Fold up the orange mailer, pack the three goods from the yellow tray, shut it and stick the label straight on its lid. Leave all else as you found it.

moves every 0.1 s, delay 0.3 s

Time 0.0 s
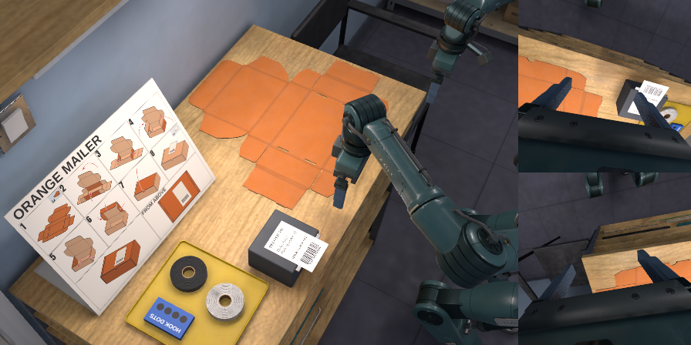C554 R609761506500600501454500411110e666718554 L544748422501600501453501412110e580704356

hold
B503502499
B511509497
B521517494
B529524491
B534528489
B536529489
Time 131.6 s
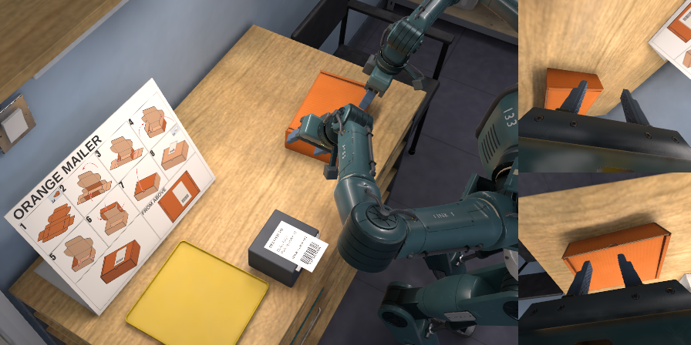C554 R560756491477597508458497409041e623706544 L522753450464582543413453515060e539688354

R471490512492499495500e486497489 L488503474497510516500e516526467
R472489513493500496500 L488503475497510516500e519524466
R472489513493500496500 L488503475497510515500e522526467
R473490512493500496500 L489503477498509514500
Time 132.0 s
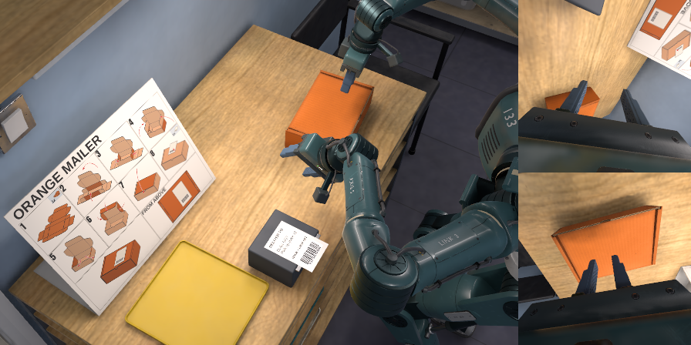C554 R548751497485599496459490409026e619706541 L516755439452574547430435529060e543697340

R483494508496500497500 L493502485499505509500
hold
R500500501500500501500
hold
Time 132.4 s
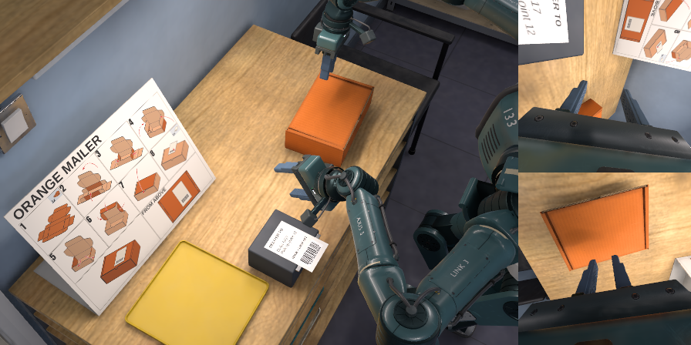C554 R535746502492599485459483411026e611704534 L511756428443563553452422541060e553707326

hold
R500500503 B498500502
R500500507500501500500 B496500504
R500500510500502500500 B495500507
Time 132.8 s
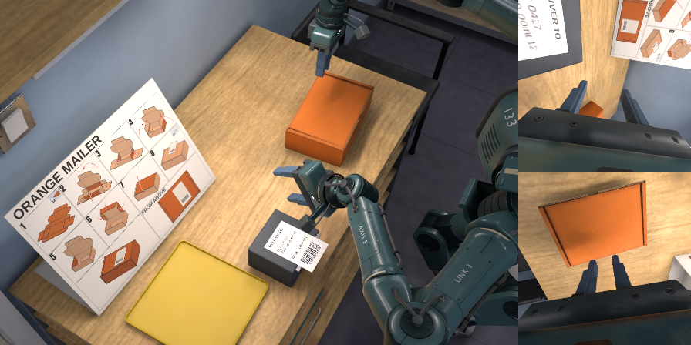C554 R534746503493598484459482411026e610704533 L511756427442562554455421542060e554708324

R500500513500503500500 B493501511
R500500516500503500500 B490501514
R500500519500503500500 B488501515
R500500521500503500500 B487501517
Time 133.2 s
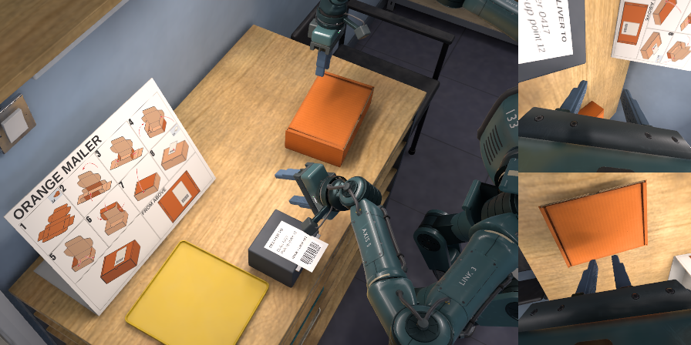C554 R534746503492598484459482411026e610705532 L512756425442562553454421541060e556708322

R500500524500504500500 L500500500 B486501519
R500500525500504500500 B486502520
R500500525501504500500 B485502520
R499500525501504500500 B485501521
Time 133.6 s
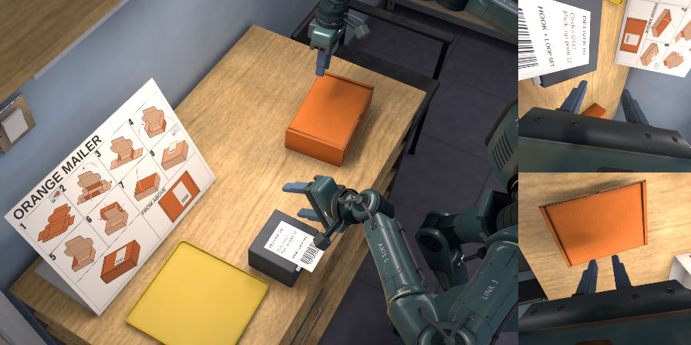C554 R534746503493598483459482411026e611705529 L516756416439562550452421539060e565708315

R500500525500504500500 B485501520
R500500525500504500500 B486501519
R500500522500504500500 B487501518
R499500519500503500500 B488501516
